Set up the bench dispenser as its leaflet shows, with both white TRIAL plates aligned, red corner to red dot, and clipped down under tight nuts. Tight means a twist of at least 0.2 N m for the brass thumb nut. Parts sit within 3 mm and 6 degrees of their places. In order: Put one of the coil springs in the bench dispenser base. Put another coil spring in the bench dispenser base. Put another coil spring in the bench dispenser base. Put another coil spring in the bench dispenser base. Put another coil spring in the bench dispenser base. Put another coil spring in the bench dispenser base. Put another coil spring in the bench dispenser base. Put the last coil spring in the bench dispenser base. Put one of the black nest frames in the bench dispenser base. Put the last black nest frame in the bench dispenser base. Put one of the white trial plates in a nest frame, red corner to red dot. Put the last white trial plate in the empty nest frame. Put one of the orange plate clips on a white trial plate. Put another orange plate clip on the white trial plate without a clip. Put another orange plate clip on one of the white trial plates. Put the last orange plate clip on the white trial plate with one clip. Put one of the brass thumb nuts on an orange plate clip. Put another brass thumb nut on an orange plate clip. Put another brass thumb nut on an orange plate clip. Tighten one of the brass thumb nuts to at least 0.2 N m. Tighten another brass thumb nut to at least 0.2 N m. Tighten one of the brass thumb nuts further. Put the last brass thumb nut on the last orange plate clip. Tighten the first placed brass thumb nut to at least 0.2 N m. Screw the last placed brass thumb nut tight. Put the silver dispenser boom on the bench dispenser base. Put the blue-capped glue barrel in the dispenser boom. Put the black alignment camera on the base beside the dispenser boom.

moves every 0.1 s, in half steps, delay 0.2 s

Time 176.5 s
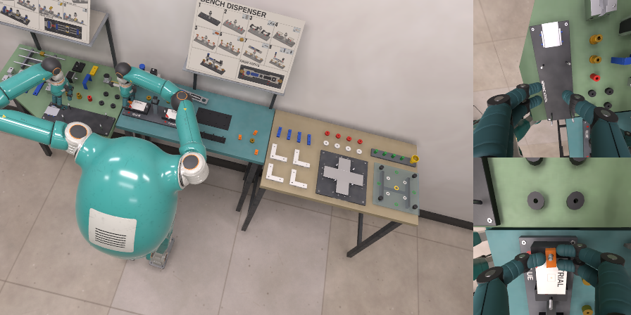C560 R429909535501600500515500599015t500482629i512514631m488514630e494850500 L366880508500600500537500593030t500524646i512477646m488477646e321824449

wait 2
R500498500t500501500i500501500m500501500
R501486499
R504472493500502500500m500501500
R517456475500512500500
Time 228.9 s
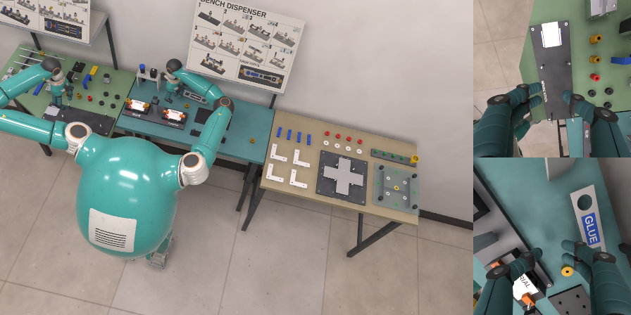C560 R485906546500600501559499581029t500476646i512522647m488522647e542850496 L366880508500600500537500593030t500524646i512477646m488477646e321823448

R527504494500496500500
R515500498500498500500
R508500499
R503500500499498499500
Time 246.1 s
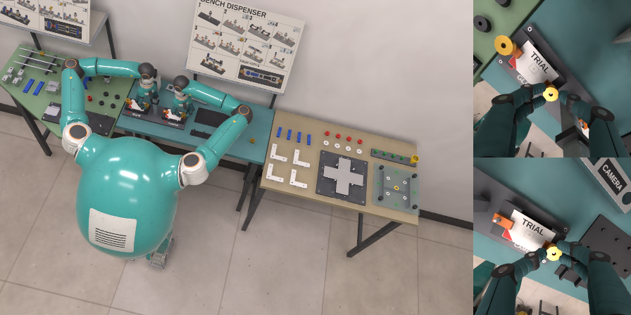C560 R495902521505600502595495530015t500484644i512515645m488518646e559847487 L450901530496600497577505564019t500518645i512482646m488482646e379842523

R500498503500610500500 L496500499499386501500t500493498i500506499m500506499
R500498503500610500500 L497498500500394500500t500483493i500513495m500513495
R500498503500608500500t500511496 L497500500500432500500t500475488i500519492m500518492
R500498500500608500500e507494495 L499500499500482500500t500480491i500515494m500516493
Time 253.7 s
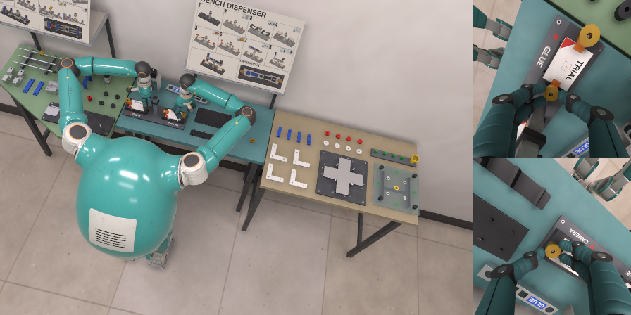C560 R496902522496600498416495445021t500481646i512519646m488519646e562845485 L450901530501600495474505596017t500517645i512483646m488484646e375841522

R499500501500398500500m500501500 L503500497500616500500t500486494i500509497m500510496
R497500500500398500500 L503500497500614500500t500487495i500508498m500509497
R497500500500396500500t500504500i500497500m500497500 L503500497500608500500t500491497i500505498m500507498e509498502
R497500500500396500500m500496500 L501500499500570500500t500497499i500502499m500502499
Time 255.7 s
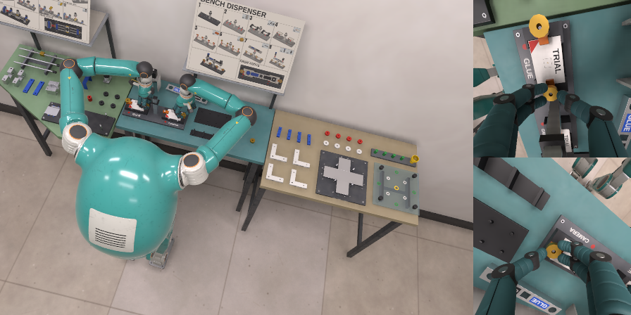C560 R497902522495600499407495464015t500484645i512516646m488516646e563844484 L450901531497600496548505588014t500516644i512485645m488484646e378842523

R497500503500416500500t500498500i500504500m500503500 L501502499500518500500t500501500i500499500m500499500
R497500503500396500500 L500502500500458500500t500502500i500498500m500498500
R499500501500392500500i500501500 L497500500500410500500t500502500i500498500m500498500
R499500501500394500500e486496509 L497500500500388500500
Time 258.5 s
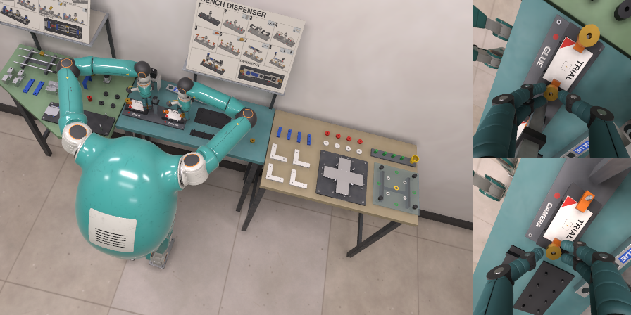C560 R496902521498600505461494592026t500478645i512521647m488521646e564847484 L450901530501600495473505596016t500517645i512484646m488484646e375840522

R501500501501498499500t500504500i500495500m500496500 L499504499500498500500t500494498i500505498m500505499
R503502503501496499500t500504500i500495500 L499506499500504500500t500499500i500503499m500504499
R501502501500496500500t500504500i500495500m500496500 L500506500499546501500
Rt500499500i500495500m500496500 L501508501499592501500t500501501i500501500m500502500
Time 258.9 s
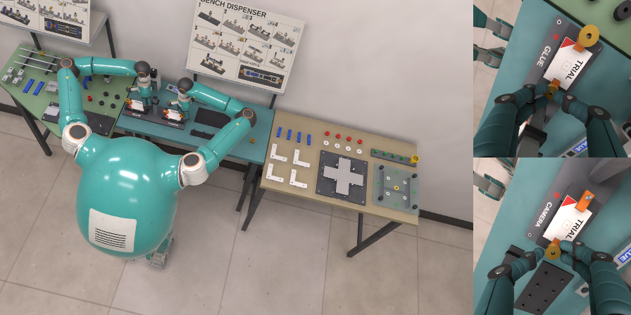C560 R496902521498600506460494592022t500480645i512518647m488519646e563847484 L450900530502600495472505596006t500510642i512487645m488487645e375840522

R501500501500498500500i500500499m500496500 L503508500500612500500t500503501i500499500m500501500
R501500501500502500500t500511496i500492497m500493498 L503508500500616500500t500504502m500499500
R501500499500528500500t500523491i500483493m500485494 L503508500500616500500t500505502i500498500e513502503
R501500499500554500500t500530484i500476489m500479489 L501506499500608500500i500498501
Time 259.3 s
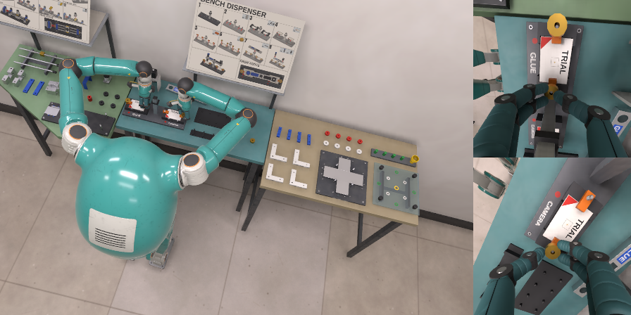C560 R496902521498600506458494591019t500480645i512516647m488516647e564847484 L450900530498600495527505596007t500511642i512486645m488487646e377842523

R501500501500564500500t500528485m500479489 L501506499500570500500t500507503i500498501m500497501
R501500501500568500500i500476489m500477489 L501506501500522500500t500509503i500496501m500494501
R503500503500568500500 L501506501500460500500t500511503i500495501m500493501
R504500501500564500500i500478490 L500506503499418501500t500512504m500494501
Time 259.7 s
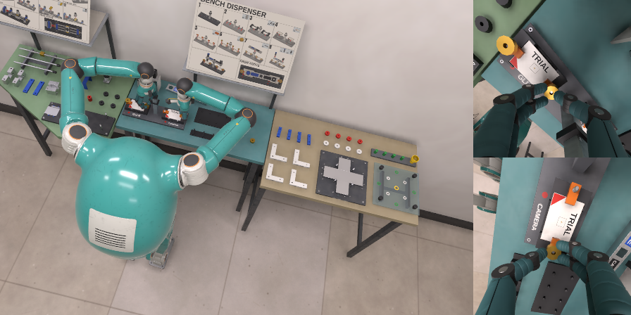C560 R496902521500600506489494599013t500484644i512514646m488515646e563847484 L450900530496600497584505554008t500511642i512484646m488487645e379842523

R504500501499542499500 L497508503499438501500t500512503
L499504501500478500500t500507501
Lt500501500i500499500
hold
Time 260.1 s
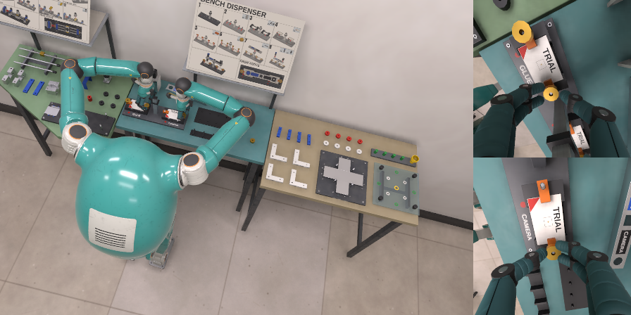C560 R496902521502600506530494595013t500484644i512513646m488516646e562847485 L450901530497600496558506582025t500522646i512480647m488480647e378842523

Lt500498500
hold
R506500500501518499500e500492500 L501500499500474500500t500499500
R506500500501544499500 L500500500500428500500
R506500500500546500500 L497498500500396500500t500494500i500505500m500505500e490490496
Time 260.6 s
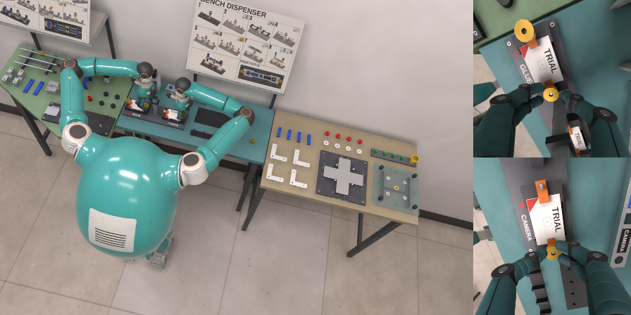C560 R495902521502600505531494595013t500484644i512513646m488516646e562847485 L450901530497600496556505582026t500523646i512479647m488479647e378842523

R506500500500526500500 L497498500499386501500t500492497i500506498m500506498
L500500500500412500500t500497500i500503500m500503500
R504500498 L500500500500458500500t500495499i500504499m500504499
Lt500490497i500507498m500508498
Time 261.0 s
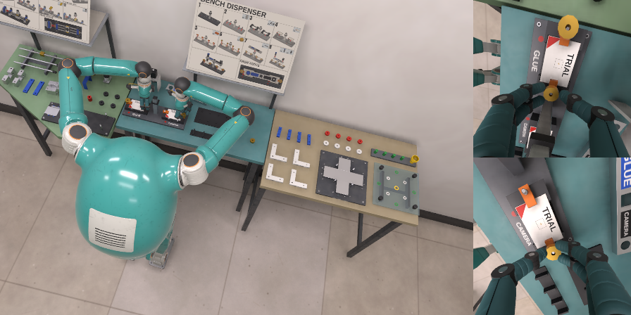C560 R496902521503600506553494585014t500484644i512513646m488516646e561847485 L450901530500600495483505598018t500518645i512483646m488483646e376841522

L500502500500498500500t500489496
Lt500492497i500506498m500506498
Lm500506498
R503500500499502499500t500514494i500488495m500487495
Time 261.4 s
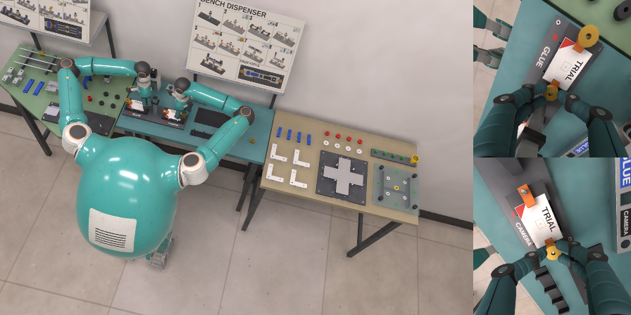C560 R496902521503600506553494584014t500484644i512513646m488516646e561847485 L450901531501600495473505596015t500516645i512484646m488484646e375841522

R501500501t500499500i500499500m500499500 L501502499500498500500t500492497m500507498
R501498501500500500500t500499500i500502500m500501500 L501502499500522500500
R501496501t500498500i500503500m500503500 L501502499500570500500
R503490500500500500500t500498500i500504500m500503500 L504502498500604500500
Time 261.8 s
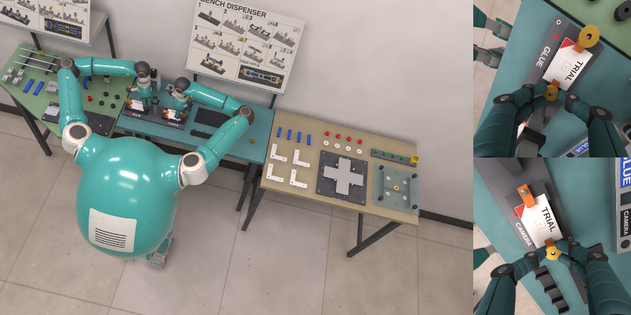C560 R495902521503600505553494584015t500482645i512513646m488516646e561847486 L450901531501600495472505596015t500516645i512484646m488484646e375841522

R501480499t500498500i500503500m500503500 L504502498500616500500t500493498i500505499m500505499e517504505
R511478496500508500500i500503500 L504502498500616500500
R532486491500520500500i500504500m500502500 L503502497501616501500m500504499
R559500485500536503500t500499500i500504500 L503502497500590500500t500497499i500503499m500502499
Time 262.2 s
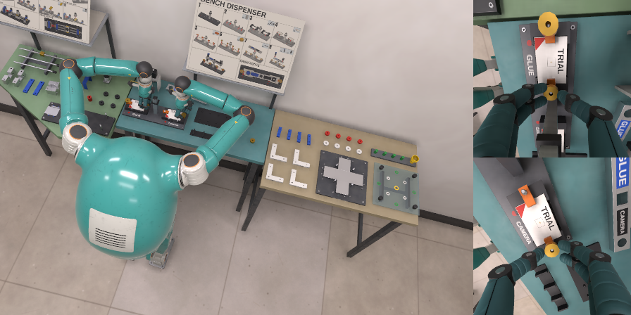C560 R496900521503600506553494585022t500479645i512517647m488520647e561845485 L450901530498600495538505593015t500517645i512484646m488485646e378842523

R584510478500552503500t500499500 L501502499500546500500t500500499i500500499m500501500
R601512477499564504500t500498500m500501500 L500502500500488500500t500501500i500499500m500499500
R609512476499568504500 L499502501500430500500t500503500i500497500m500497500e499492499
R613512478500570503500 L497500503500396500500t500503500i500497500m500497500
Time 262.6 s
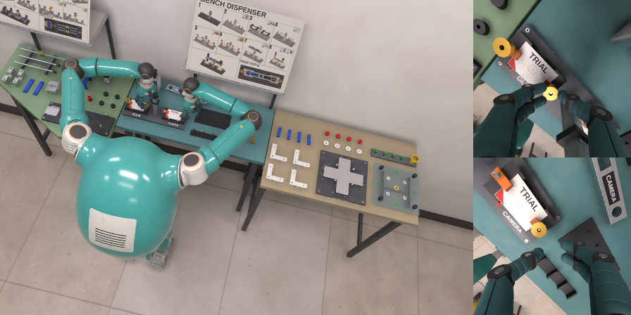C560 R508899518503600505574494567026t500478645i512521647m488521647e571844477 L450901530495600497585505552016t500517645i512484646m488484646e379843523

R613512478500572503500e554482409 L497500500500388500500i500497500
R613514475497572503500i500501500e543474410 L497500500500386500500t500494498i500504499m500505498
R612514476497570503500 L497500500500386500500t500485495i500511497m500512496
R613512478499572501500 L497498500500410500500t500499500i500500501m500501500
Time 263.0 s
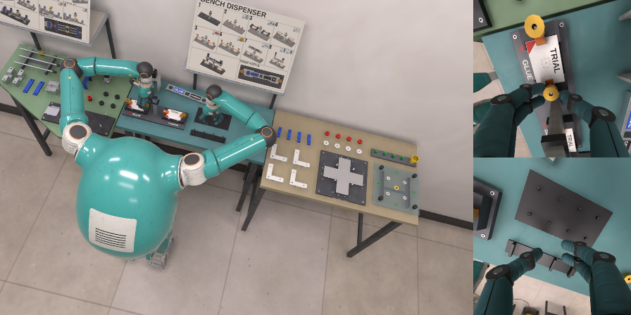C560 R533902512502600504598497520028t500477645i512522647m488522647e584842457 L450901530498600495534505594022t500520645i512481646m488481647e377842523

R612514476499572501500 L497502500499454501500t500499500i500499500m500501500
R608512478499568501500t500499500m500501500 L499502499499512501500i500499500m500499501
R602512478499564501500 L501502499500570500500t500496499i500503499m500502500
R588510482500554500500 L503504500500604500500
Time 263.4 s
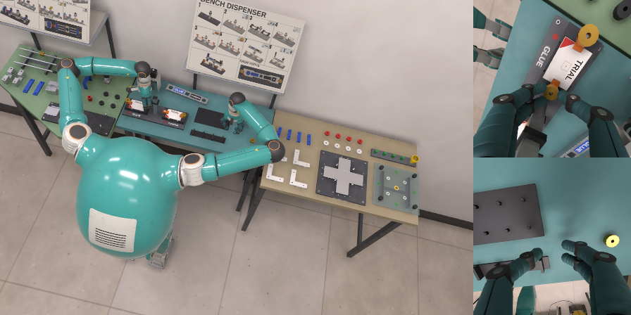C560 R558905506501600502594500465029t500477645i512523647m488522647e590837439 L450901530501600495472505596016t500517644i512483646m488485646e375841522

R569508486500542500500 L503502500500614500500i500502500e513500503
R549506490500530500500 L501502499500616500500m500502500
R531504495500520500500 L503504497500618500500
R517502496499512499500 L503504497500590500500t500499500i500501500m500501500
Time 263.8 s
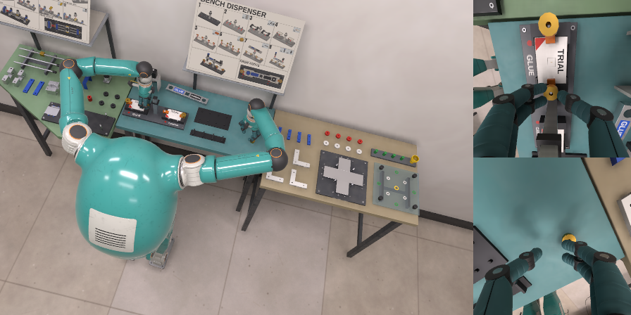C560 R577907502500600501572500430030t500476645i512523647m488523647e591834429 L450901530498600495537505593015t500516644i512484646m488485646e378842523

R510500498499506499500 L501502499500546500500t500501500i500500499m500500499
R506500500500504500500 L500502500500488500500t500502500i500499500m500498500
R503502500 L499502501500432500500t500503500i500497500m500497500
L497502503500396500500
